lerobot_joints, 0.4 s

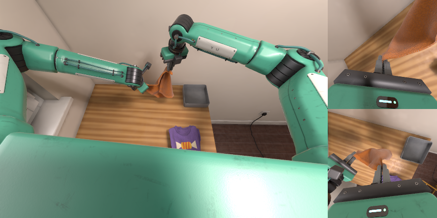R joints 80 17 -82 89 -103 83 41, 626 29 399, 12 17 -98, 50 -86 -9, 4. L joints 88 40 -118 113 43 -65 49, 595 189 277, 50 7 -87, -57 -73 -38, 3. Torso joints 883. Base. Head 6 60. Camera 124 8 856, 49 5 -87, 10 -99 0
{"right_j1.pos": 80.2, "right_j2.pos": 17.1, "right_j3.pos": -82.3, "right_j4.pos": 88.7, "right_j5.pos": -103.1, "right_j6.pos": 82.8, "right_j7.pos": 40.9, "right_grip.pos": 3, "left_j1.pos": 88.4, "left_j2.pos": 39.6, "left_j3.pos": -117.7, "left_j4.pos": 112.6, "left_j5.pos": 43.2, "left_j6.pos": -65.1, "left_j7.pos": 49.2, "left_grip.pos": 3, "t1.pos": 882.6, "forward.pos": 0.0, "left.pos": 0.0, "turn_left.pos": 0.0, "pan.pos": 5.9, "tilt.pos": 59.9}

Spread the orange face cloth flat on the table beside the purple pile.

{"right_j1.pos": 78.6, "right_j2.pos": 15.5, "right_j3.pos": -83.9, "right_j4.pos": 86.4, "right_j5.pos": -105.0, "right_j6.pos": 80.1, "right_j7.pos": 35.3, "right_grip.pos": 0, "left_j1.pos": 92.7, "left_j2.pos": 41.9, "left_j3.pos": -120.9, "left_j4.pos": 110.5, "left_j5.pos": 51.5, "left_j6.pos": -61.0, "left_j7.pos": 30.2, "left_grip.pos": 3, "t1.pos": 882.7, "forward.pos": 0.0, "left.pos": 0.0, "turn_left.pos": 0.0, "pan.pos": 5.9, "tilt.pos": 59.9}
